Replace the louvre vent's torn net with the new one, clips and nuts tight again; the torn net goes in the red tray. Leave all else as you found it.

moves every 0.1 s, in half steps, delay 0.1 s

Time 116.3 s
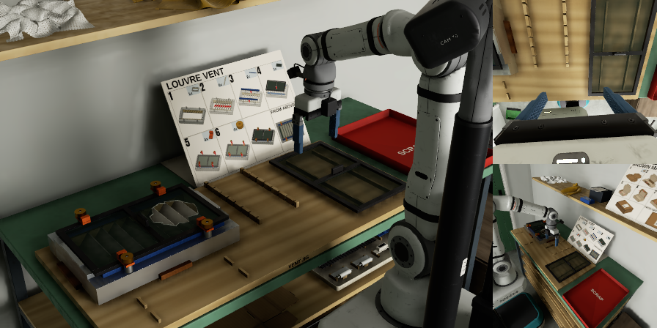C528 R539671590500600499574500567110e584585513

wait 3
Re497490504
Re496482506
R500502500e496476506
Re496476509
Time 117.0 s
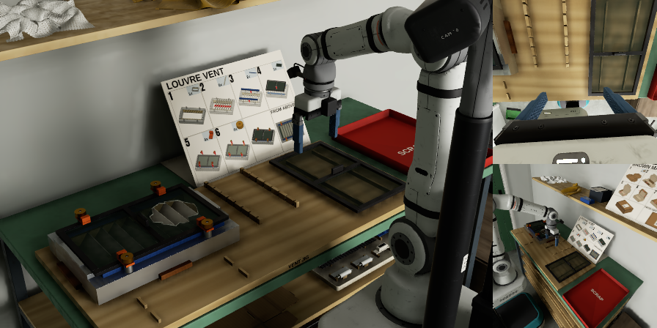C528 R538671591500600499574500567110e584583514

Re494472510
Re493466513
Re493464513
Re492462515
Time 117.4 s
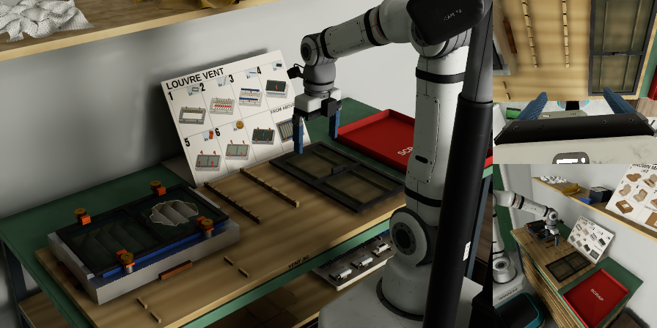C528 R539671590500600499574500567110e582578516

Re490460516
Re489458519
Re489458519
Re488458520
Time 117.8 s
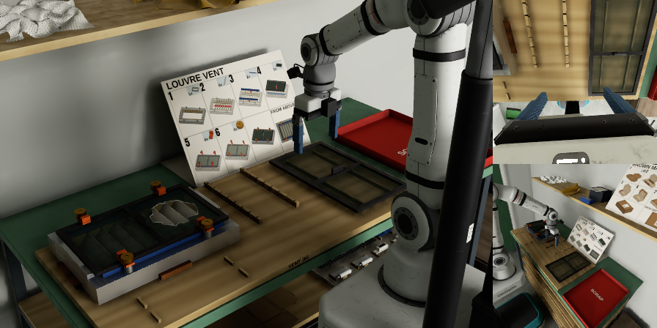C528 R539671590500600499574500567110e580569519

Re487458522
Re487458522
Re487460522
Re487462522
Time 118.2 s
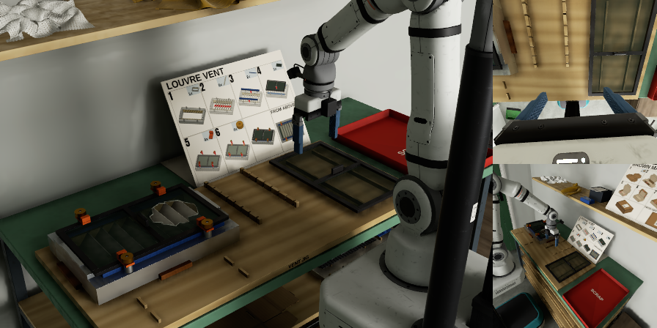C528 R539671590500600499574500567110e578561523

Re486462525
R498498501e486462525
Re487466522
Re489472519
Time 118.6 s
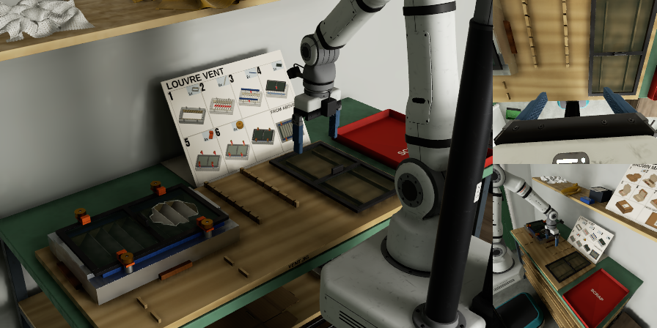C528 R538671590500600499574500567110e575553529

Re490478516
R502498499e493482513
Re494486510
hold
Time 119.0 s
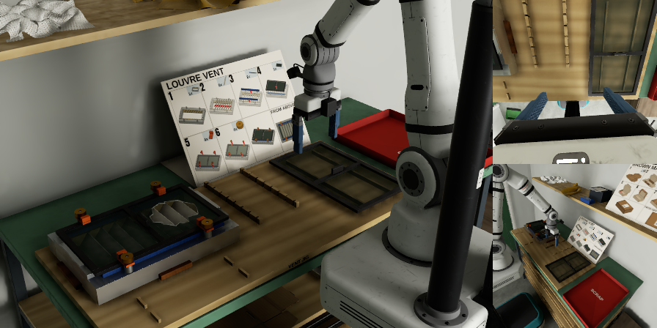C528 R539671590500600499574500567110e573548532

hold
hold
hold
R487500491500500500460
R470502481500502500460
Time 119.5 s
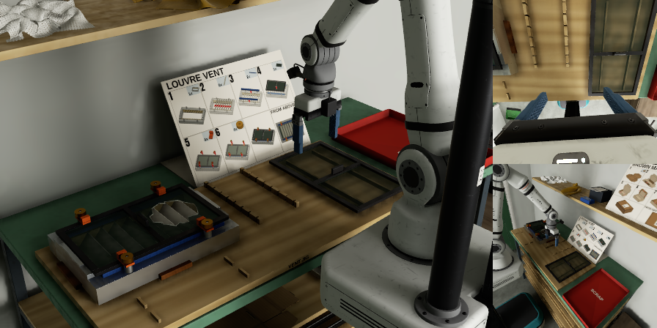C528 R539671590500600499575500567110e572547533

R445504463500506500460
R426506448500508500500
R412508437501508502500
R404510435499510503500
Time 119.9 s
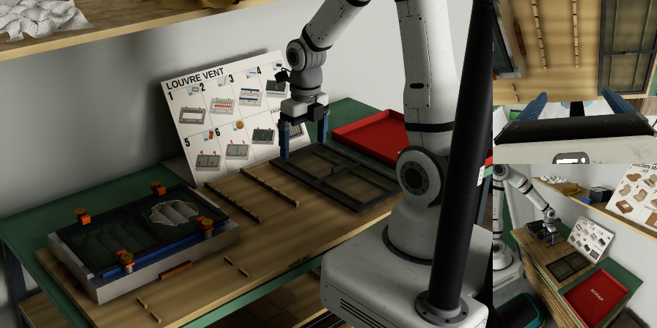C528 R529672584501600500577500564110e569547531

R400510432499510503500
R399510430498510501460
R399510430498510501460
R398510431499510503460
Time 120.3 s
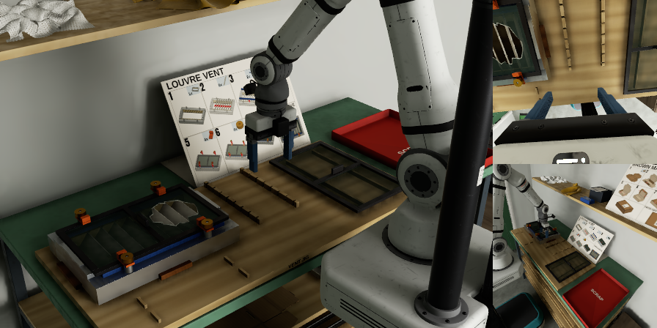C528 R509674569500600500581500559083e560549530

R399510430501510502466
R399510430501510502500
R404508435498510501500
R414508441498508501500
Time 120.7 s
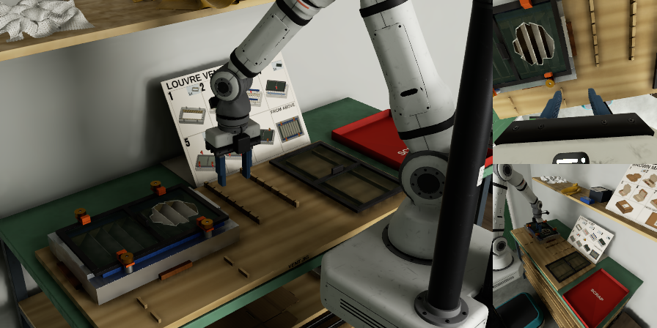C528 R488677555500600501585499552047e549552527

R435506457499506503500
R459504472499504503500
R480500488
R494500496
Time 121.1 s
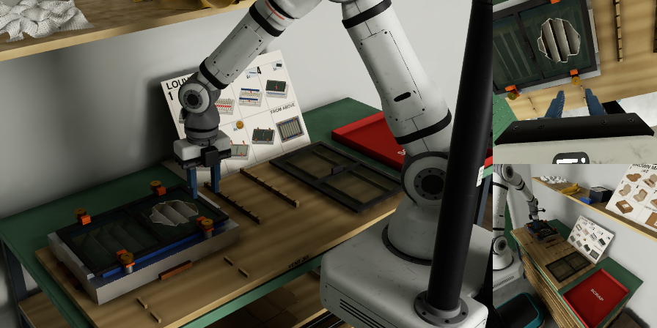C528 R474678545500600500588500548040e540556525

hold
hold
hold
R504514503500510500500
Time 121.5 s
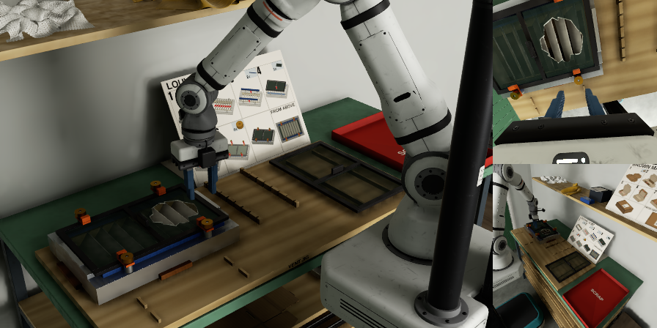C528 R473678545500600500588500548040e539556525

R506532504500520500500
R510558506500526500500
R510574506500528500500
R507572505500522500500
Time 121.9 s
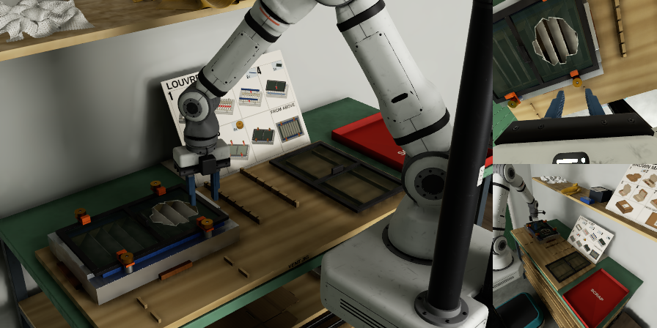C528 R475684546500600500593500538040e536558526

R504560503500512500500
R501540502
R500522500500502500500
R500508500
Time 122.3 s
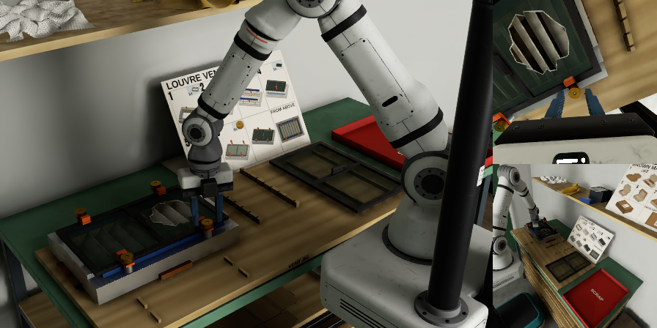C528 R476697546500600500596500528040e529563529

hold
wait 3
R500500500500500500460
hold
hold
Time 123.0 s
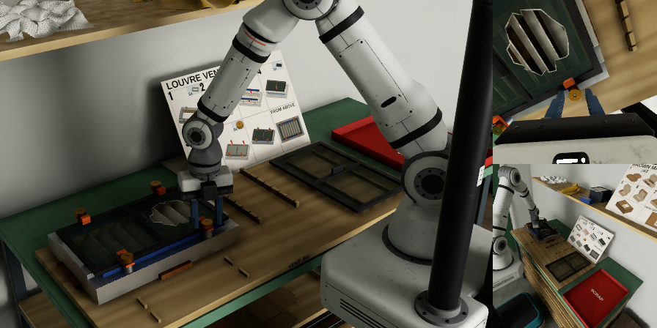C528 R476698546500600500596500527040e528564529

hold
hold
hold
hold
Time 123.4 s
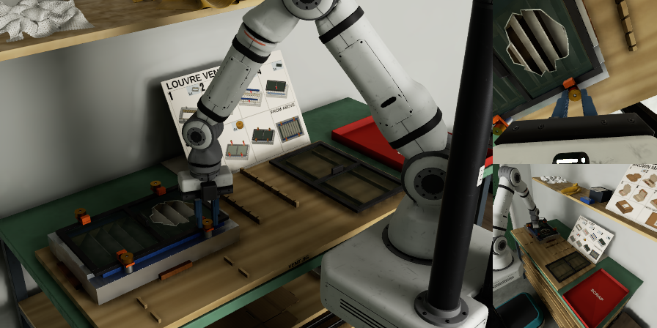C528 R476699546500600500596500527023e528564529

hold
R500498500500488500500
R500498500500470500500
R500498500500442500500
R500498500500416500500
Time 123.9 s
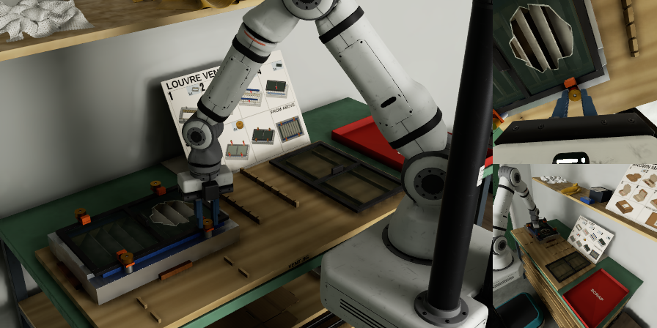C528 R476699546500600500591500540023e528564529

R500498500502398499500
R500498500502390499500
R500498500502400499500
R500500500502420499500
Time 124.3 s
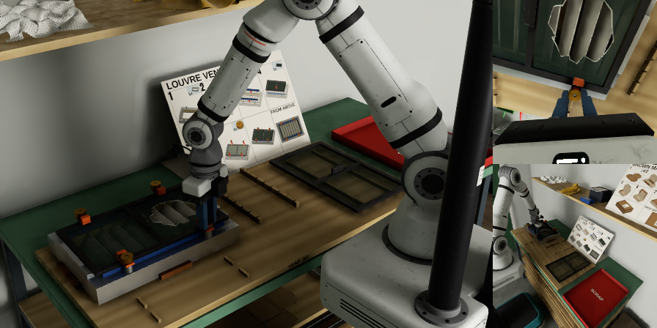C528 R476698546500600500542500591023e528564529

R500500500502446499500
hold
hold
R500500500500500500500
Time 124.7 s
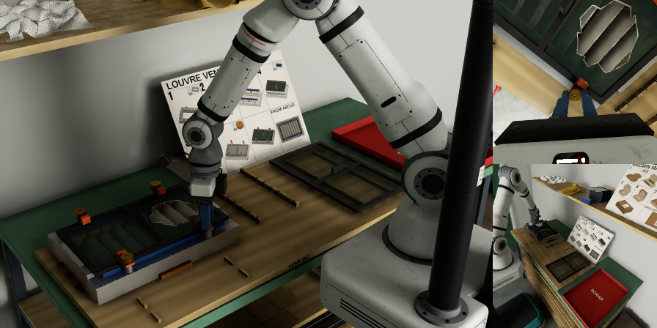C528 R476698547500600500512500599023e528564529

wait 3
R500500500500500500517
hold
hold
R500498500
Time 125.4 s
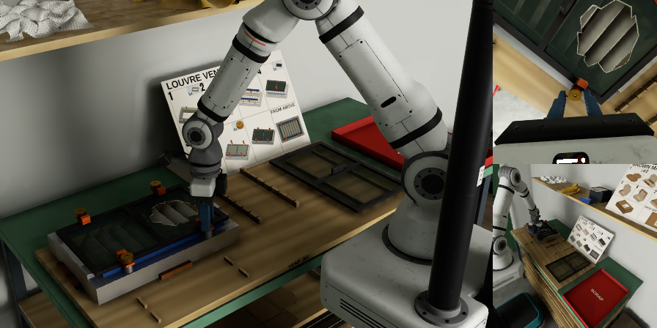C528 R476699546500600500512500599039e528564529

hold
hold
R500500500500484500500
R500500500500456500500
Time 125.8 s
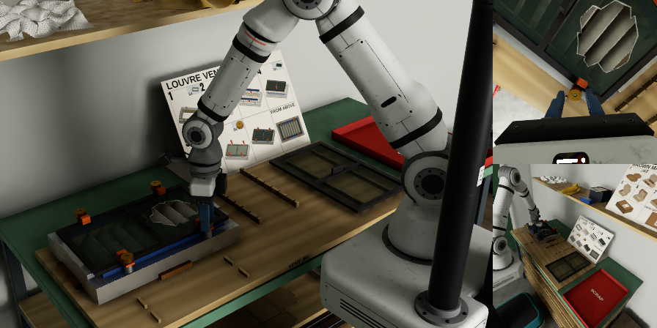C528 R476698546500600500511500599040e528564529

R500500500502428499500
R500500500502406499500
R500500500500394500500
R500500500500390500500
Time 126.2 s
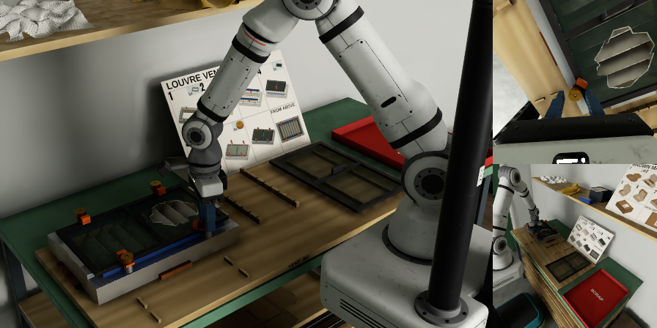C528 R475698546500600500457500590040e528564529

R500500500500396500500
R500500500500406500500
R500500500500426500500
R500498500500448500500
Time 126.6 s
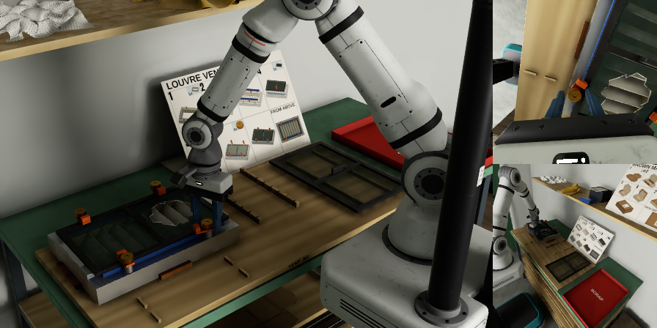C528 R475699547500600500409500541040e528564529

R500498500500470500500
R500500500500486500500
hold
hold
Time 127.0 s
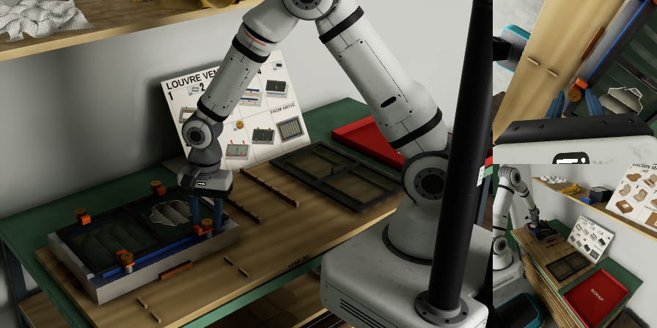C528 R475698547500600500403500522040e528564529

hold
R502484499500526500500
R499470503500552500500
R490466512500576500500
R479474529500590500500
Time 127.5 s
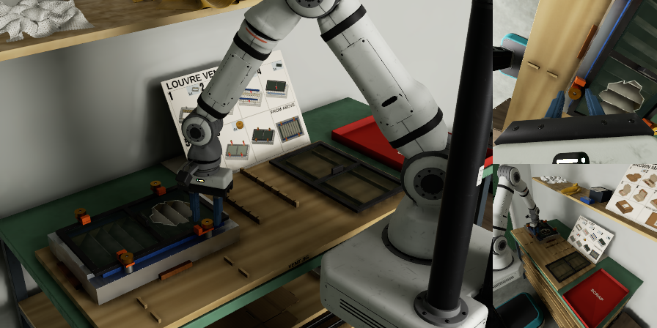C528 R475696547500600500408500539040e530562529

R459484552500598500500
R443490574500602500500
R432494586500604500500
R428496593500604500500
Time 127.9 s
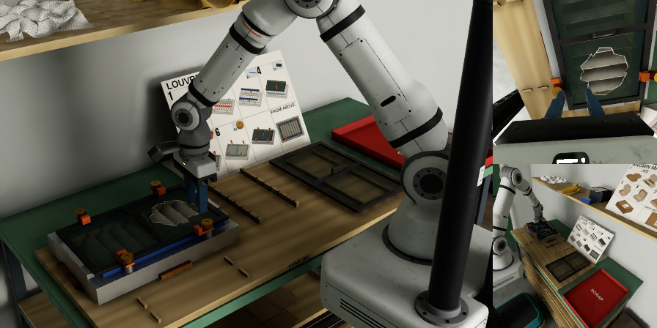C528 R468692556500600500453500588040e528565533

R426500594500604500500
R426502594501606502500
R431504589501606502500
R438504581501604502500
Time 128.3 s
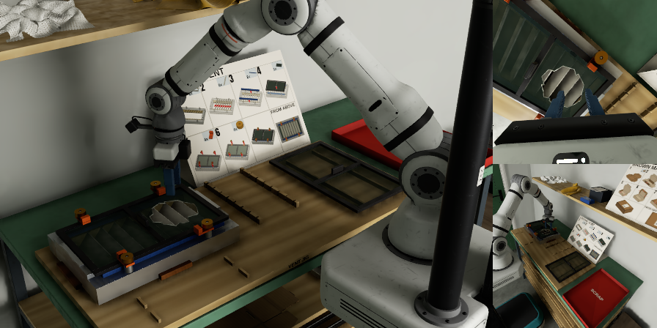C528 R453691575500600499525500597040e519576543

R451508563501600502500
R467514541501596502500
R483522520500584500500
R496528505500566500500
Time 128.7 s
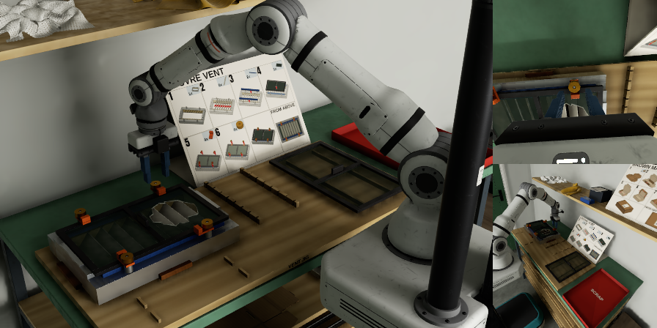C528 R442693589500600500583500556040e513587550

R500526500501538502500
R502518499
R500506500500502500500
R500502500
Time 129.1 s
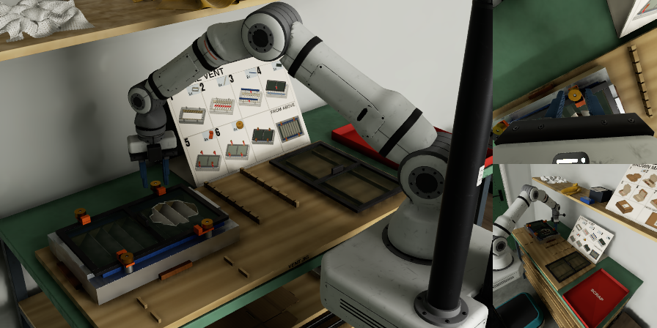C528 R442698590500600500596500527040e511590551

hold
hold
R500498500500500500460
hold
hold
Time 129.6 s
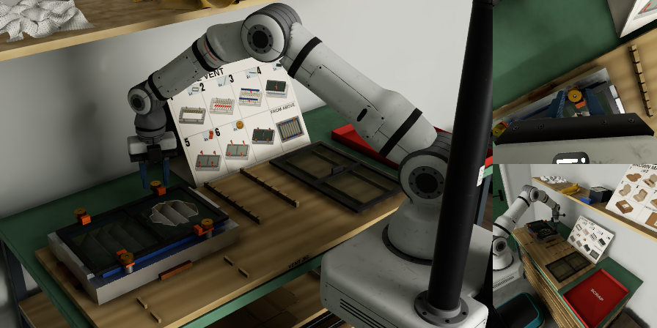C528 R441699590500600500596500527040e511591551

R502500499
hold
hold
R502500499500496500500
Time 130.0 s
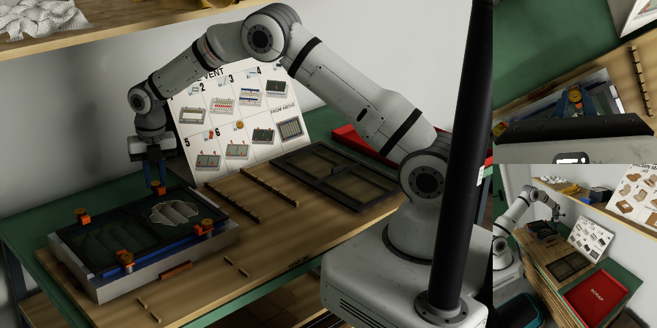C528 R441699590500600500596500527023e511591551

R499500498500480500500
R499500498500458500500
R499500498500428500500
R499500498500404500500
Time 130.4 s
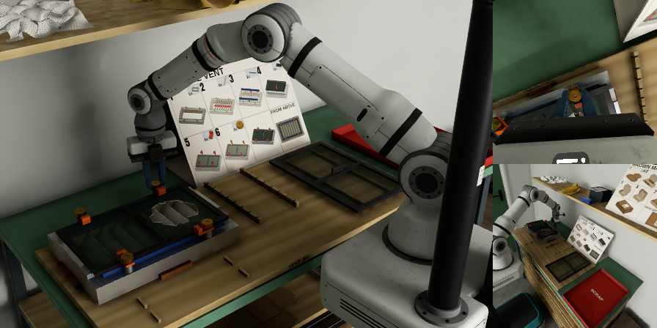C528 R441699590500600500591500540023e511591551

R499500498500392500500
R499500498500392500500
R500500500500410500500
R500500500500432500500
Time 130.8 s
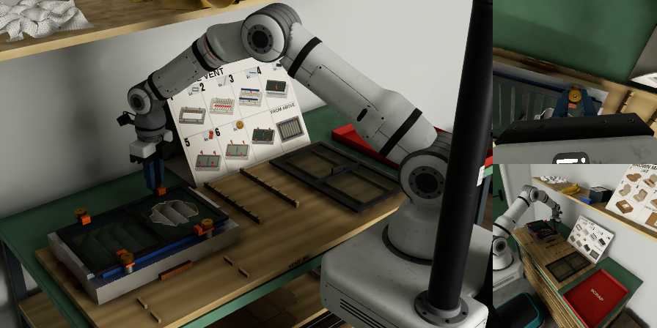C528 R441699590500600500542500591023e511591551

R500500500500462500500
hold
hold
hold
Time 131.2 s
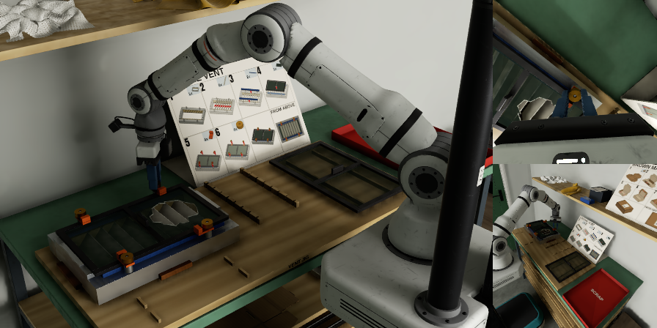C528 R441699590500600500511500599023e511591551

R500500500500500500517
hold
hold
hold
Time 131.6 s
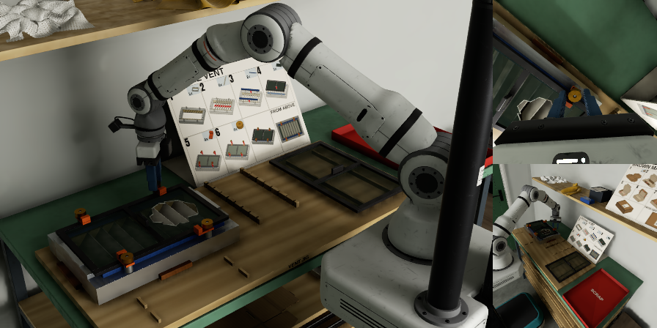C528 R441699590500600500511500599038e511591551

hold
hold
R502500499500484500500
R502500499500458500500
R502500499500428500500
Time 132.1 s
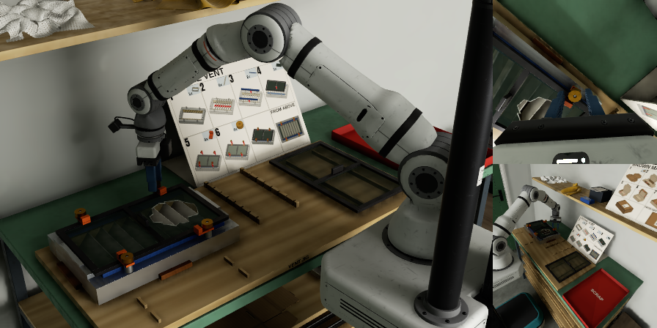C528 R441699590500600500508500600040e511591551

R500498500500404500500
R500498500500392500500
R500498500502392499500
R500500500502398499500
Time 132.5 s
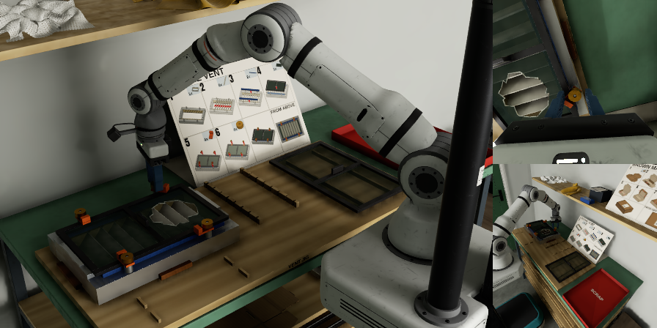C528 R441699590500600499448501585040e511591551

R500500500500406500500
R500500500500424500500
R500500500500448500500
R500500500500470500500
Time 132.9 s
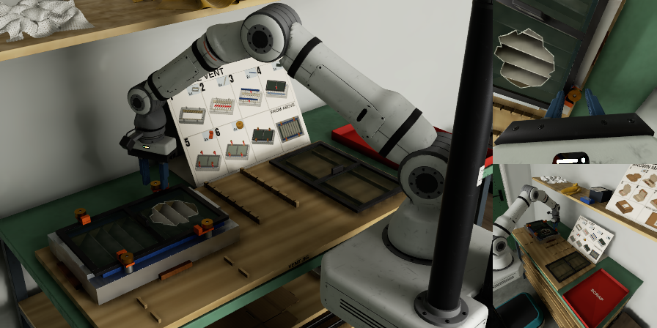C528 R441699590500600500407500536040e511591551

hold
hold
R502498499500500500500
hold
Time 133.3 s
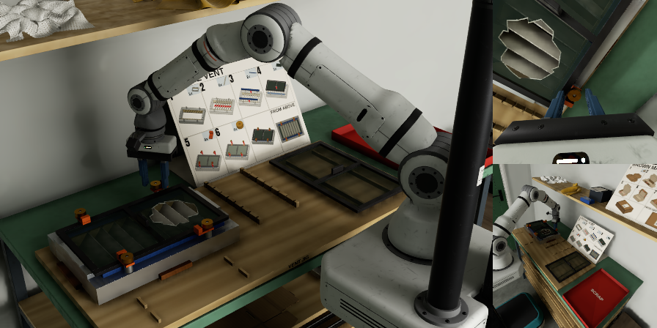C528 R441699590500600500403500523040e511591551

hold
hold
R499484498500524500500
R496470497500552500500
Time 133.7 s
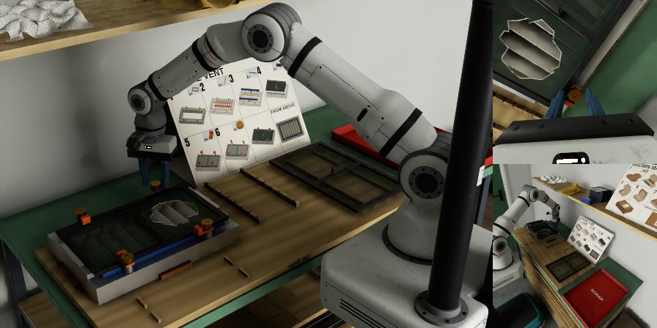C528 R442699590500600500403500524040e511590551

R488466490501576502500
R476474479500588500500
R454484463500598500500
R434490450500604500500
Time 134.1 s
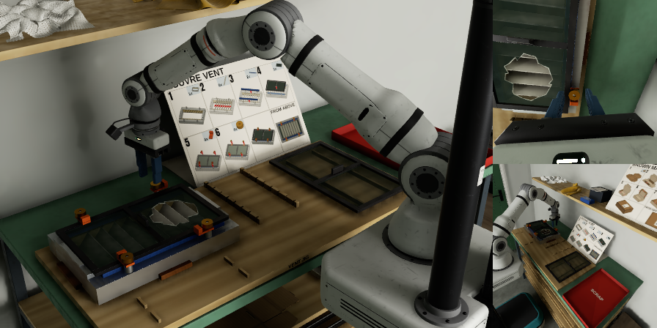C528 R438692587500600500430500572040e511589549

R422494439500604500500
R417496434499604503500
R415498434499606503500
R415500434498606501500
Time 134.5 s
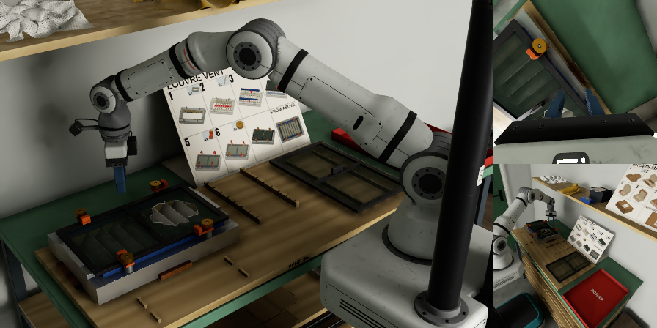C528 R422691574500600500497500600040e504596543

R418504436500606500500
R425508442501604502500
R444510457501602502500
R463514472499596503500
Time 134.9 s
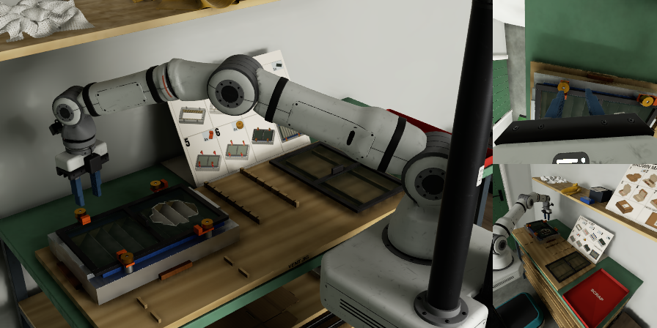C528 R406692561500600501566499575040e494611537

R482522487499584503500
R493528495498566501500
R500524500498540501500
R500518500
